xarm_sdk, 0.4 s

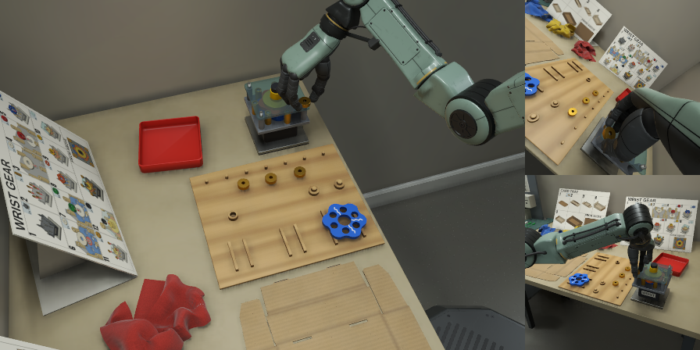R 666 -93 962, 0 0 -100, 58 82 0, 23, tips 19 34 149, 31 77 150, 8 76 150, -13 48 79. Base. Camera 263 716 1786, 34 -53 -77, -85 -52 -2
arm.set_servo_cartesian([665.5, -92.9, 962.3, 180.0, 0.1, 144.8])
arm.set_gripper_position(173)
arm.move_thumb(19.4, 34.0, 148.9)
arm.move_index(30.6, 76.8, 149.8)
arm.move_middle(8.3, 76.2, 149.7)
arm.move_ring(-13.4, 48.4, 79.2)
base.move(0.0, 0.0, 0.0)

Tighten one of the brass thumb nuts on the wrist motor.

arm.set_servo_cartesian([665.8, -92.6, 962.2, 180.0, 0.1, 144.8])
arm.set_gripper_position(100)
arm.move_thumb(20.3, 43.7, 145.9)
arm.move_index(29.7, 71.0, 148.0)
arm.move_middle(8.3, 69.6, 148.0)
arm.move_ring(-13.4, 48.4, 78.2)
base.move(-0.1, 0.0, 0.0)
